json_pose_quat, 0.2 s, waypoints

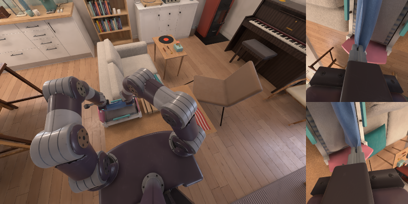R 505 24 187, 46 0 -89, 89 1 46, 3. L 508 223 190, 37 18 -91, -93 7 -37, 3. Base. Camera 8 -20 904, 50 -16 -85, -30 -95 0
{"right": {"position": [0.505, 0.024, 0.187], "rotation": [0.167, 0.685, 0.690, 0.164], "gripper": 0.003}, "left": {"position": [0.508, 0.223, 0.190], "rotation": [0.200, -0.680, 0.702, -0.069], "gripper": 0.003}, "base": [0.000, 0.000, 0.000]}

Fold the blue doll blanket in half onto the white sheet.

{"right": {"position": [0.518, 0.025, 0.201], "rotation": [0.155, 0.688, 0.692, 0.153], "gripper": 0.002}, "left": {"position": [0.520, 0.223, 0.203], "rotation": [0.190, -0.681, 0.704, -0.065], "gripper": 0.006}}
